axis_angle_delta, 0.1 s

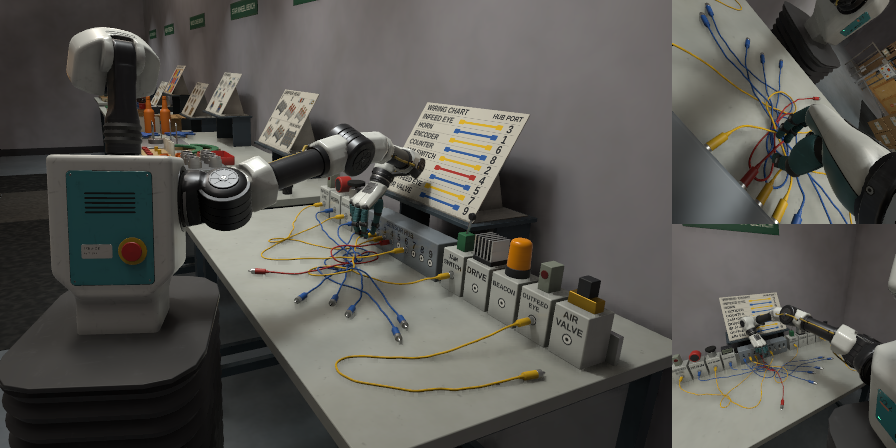R 428 -542 84, -1 -1 -100, -62 79 0, 23, tips 15 28 125, 24 66 126, 6 66 125, -10 40 66, -22 39 59. Base. Camera -925 -277 522, 95 -12 -29, -12 -99 3

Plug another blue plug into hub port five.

position: -0.2 0.6 -0.1; rotation: 0.00 -0.03 -1.00 20.5; gripper: 2.3; thumb: -0.1 0.0 0.0; index: 0.0 0.0 0.0; middle: 0.0 0.1 0.0; ring: 0.0 0.0 0.0; little: 0.0 -0.1 -0.1
base: 0.0 0.0 0.0
